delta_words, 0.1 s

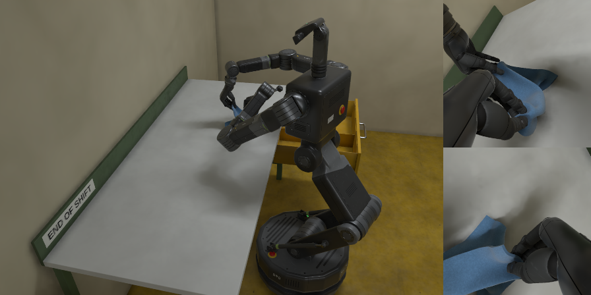R 18 1014 1910, 46 89 2, -88 47 -4, 0, tips 14 38 126, 20 54 126, 3 51 127, -13 47 122, -28 49 110. L 128 996 1799, -5 99 9, 50 10 -86, 1, tips 15 -36 125, 20 -52 126, 4 -52 125, -13 -47 122, -28 -49 109. Base. Camera 1932, -3 56 83, 100 5 0

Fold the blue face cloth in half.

R left 1 up 9 away 7 tipleft 5t504527489i500484494m502490495r500500500l500501500 L left 1 up 3 tipaway 0 close 1t503476490i499515494m500506497r500500500l500499500 B500500500
